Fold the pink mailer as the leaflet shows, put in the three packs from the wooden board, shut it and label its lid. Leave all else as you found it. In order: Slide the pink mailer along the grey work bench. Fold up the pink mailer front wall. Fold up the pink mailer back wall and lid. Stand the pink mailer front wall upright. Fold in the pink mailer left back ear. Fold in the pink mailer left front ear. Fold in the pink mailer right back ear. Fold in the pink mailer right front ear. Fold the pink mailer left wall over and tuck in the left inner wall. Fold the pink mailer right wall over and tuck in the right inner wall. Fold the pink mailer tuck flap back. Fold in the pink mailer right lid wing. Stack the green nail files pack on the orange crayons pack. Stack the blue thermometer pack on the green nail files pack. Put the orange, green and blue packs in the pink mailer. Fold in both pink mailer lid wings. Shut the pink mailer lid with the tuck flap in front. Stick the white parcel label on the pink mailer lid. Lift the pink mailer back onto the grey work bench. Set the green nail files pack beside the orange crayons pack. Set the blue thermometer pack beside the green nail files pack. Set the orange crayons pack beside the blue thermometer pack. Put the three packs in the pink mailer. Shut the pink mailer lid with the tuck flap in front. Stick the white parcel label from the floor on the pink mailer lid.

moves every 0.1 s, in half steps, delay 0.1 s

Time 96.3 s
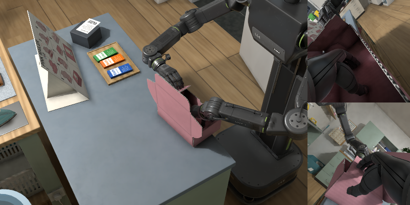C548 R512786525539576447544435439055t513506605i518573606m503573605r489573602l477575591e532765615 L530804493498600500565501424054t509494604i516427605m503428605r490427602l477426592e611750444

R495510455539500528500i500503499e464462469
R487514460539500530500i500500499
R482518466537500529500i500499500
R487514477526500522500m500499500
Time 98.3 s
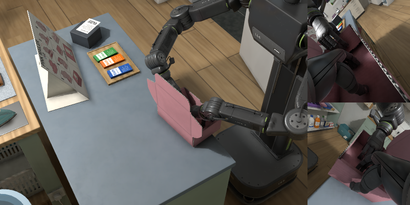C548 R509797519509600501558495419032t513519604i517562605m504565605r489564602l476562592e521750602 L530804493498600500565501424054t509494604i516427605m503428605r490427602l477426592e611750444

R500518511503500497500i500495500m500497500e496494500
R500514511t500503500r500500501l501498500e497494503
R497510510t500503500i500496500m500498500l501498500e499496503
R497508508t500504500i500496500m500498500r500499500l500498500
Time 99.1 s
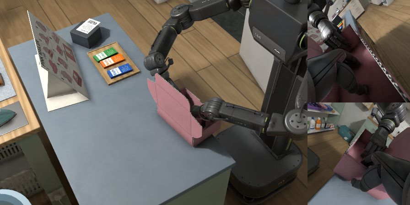C548 R509800521512599499558492419022t513526603i517560605m504561605r490562602l477559592e520750604 L530804493498600500565501424054t509493604i516426605m503427605r490427602l477426592e611750444

Rt500506498i500491498m500495498
R500500500500500500500t501507498i500490498 L498500501500500500500
Rt501508497m500494498r500497499l500498500
Rt501509497i500489497
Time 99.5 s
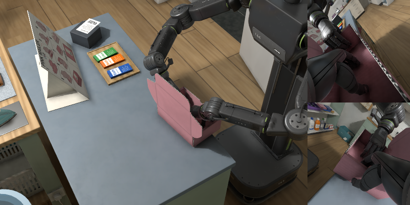C548 R509800521512599499558492419020t513526603i518558605m504560605r490561602l477559592e521750604 L530804493498600500565501424054t510494604i517426605m504427605r490427602l477426592e611750444

Rt501512496i499488497m500494499l500498500
Rt501514496m500494499r500499500
R501500504t501516495l500498500 L507504502
R500502504t502517494i500488497m500494498r500499500 L511516502501500497500
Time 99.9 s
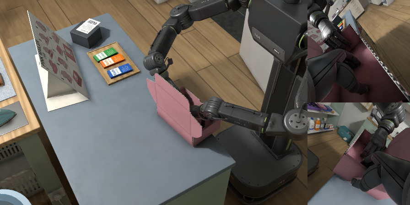C548 R509800521512599499558492419020t513526603i517557605m504559605r490560602l477558592e521750604 L530804493498600500565501424054t511493604i518427606m503427605r490427602l477426592e611750444

R498502507498500501500t502519493i500486496m500493498r500498500 L514524503500500496500
R498502507495500498500
R498500507489502494500t502520492i500485495m500491497l500497500
R496500506486502491500 L509524501
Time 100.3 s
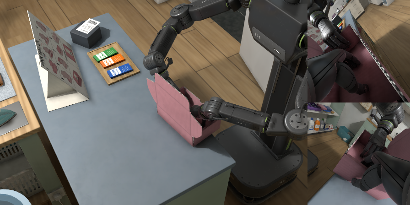C548 R509800522513599496558489419019t513527603i518558605m503559605r490560602l477558592e521750605 L531804493499600500565501424053t509492604i517426605m503426605r490427602l477426592e611750444

R496500506487502490500t503521491i499483495r500497499
R497500503491502493500t503523491i499482495m501490497r500496499
hold
Rt503523490i500482494m500490497l500495499
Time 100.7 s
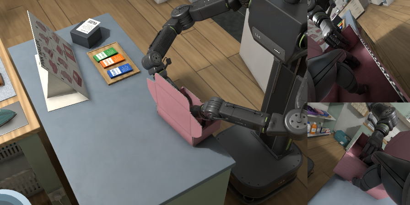C548 R508800522518598490557482420015t513529603i517555605m504557605r490558602l477557592e522752606 L531804493499600500565501424053t509492604i517426605m503426605r490427602l477426592e611750444

hold
Rt503523489i500484494m500492497r500498500l500496499
hold
hold
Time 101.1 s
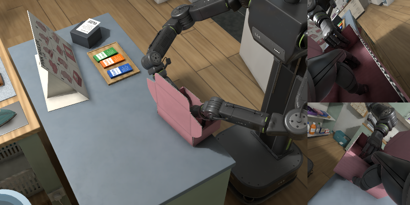C548 R508800522518598490556481420009t513531602i518551604m503553604r490556601l477555591e522752606 L531804493499600500565501424053t509493604i517427605m503427605r490427602l477426592e611751444

Rt503523489i499487495m500494498r500498500l500497500
hold
Rr500498500l500497500
Rr500498500
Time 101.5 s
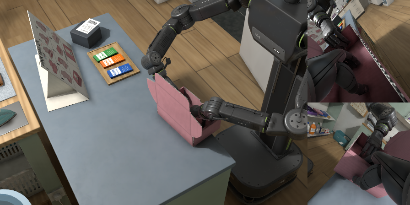C548 R508800522518598490556481420004t514532602i518548604m503550604r490553601l477553592e522752607 L531804493499600500565501424053t509493604i517427605m503427605r490427602l477426592e612751444

Rt503523489i499489496l501497499
Rr500498500
Rr500498500
hold
Rr500498500
hold
Rr500497499
hold
R503498497502500499500t502521490i499490496m500497499l500498500
R505498496513498495500t502518492i499491497m500498500r500498500
